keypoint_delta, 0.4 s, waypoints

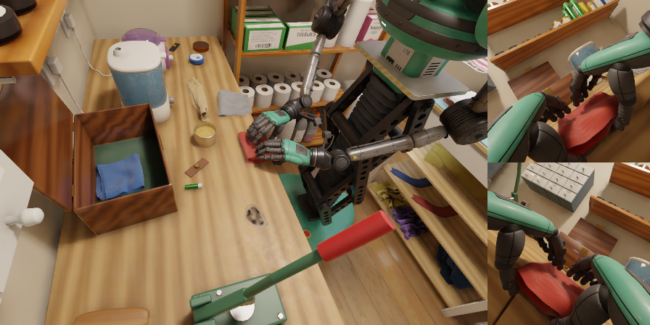R 118 609 584, -51 71 -48, -57 -70 -43, 72, tips 15 4 125, 21 90 126, 4 92 125, -13 91 122, -27 90 109. L 139 610 525, -69 71 15, 71 70 -7, 72, tips 15 -5 125, 21 -92 126, 4 -92 126, -13 -92 122, -27 -92 108. Base. Camera 614, 7 78 63, 100 -10 0

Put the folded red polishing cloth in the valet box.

R502494502499496499506510505t500503500i500497500m500496500r500494500l500498501 L502494499500497501508510500t500496499i500505499m500506500r500507500l500506501 B500500500
